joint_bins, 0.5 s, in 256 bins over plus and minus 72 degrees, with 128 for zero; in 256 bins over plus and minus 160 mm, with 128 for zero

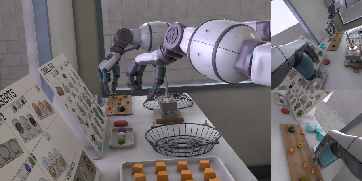R joints 121 52 -83 71 105 -60 -33, 913 -365 65, -1 0 -100, 69 73 0, 2, tips 21 41 153, 24 73 155, 9 54 82. L joints 115 59 -76 120 66 -43 25, 744 97 147, 25 -24 -94, -69 64 -35, 40, tips 22 -28 153, 30 -88 154, 6 -88 154. Torso joints 278. Base. Camera 707 1263 386, 5 -98 -20, -100 -4 -5

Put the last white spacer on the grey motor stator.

132 133 125 144 121 130 145 0 128 128 128 128 128 128 128 128 128 128 128 128 128 128 128 128 85 128 128 128 128 128 128 128 128 128 129 128 128 128
